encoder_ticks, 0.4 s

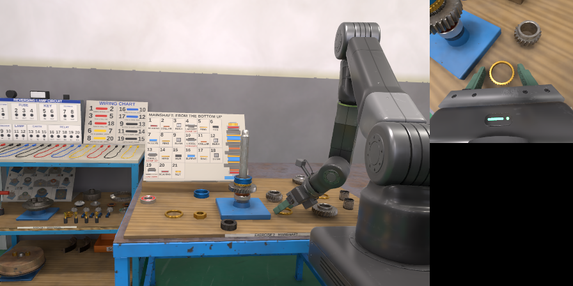R joints 11 60 105 117 38 18, 519 64 29, 56 45 -70, 62 -78 0, 71. Torso joints 484. Base. Camera -460 409 403, 98 -10 -16, -10 -99 3
2174,2734,3247,3379,2478,2254,71,484,0,0,2048

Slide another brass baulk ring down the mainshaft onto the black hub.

2170,2706,3253,3357,2468,2286,46,484,0,0,2048
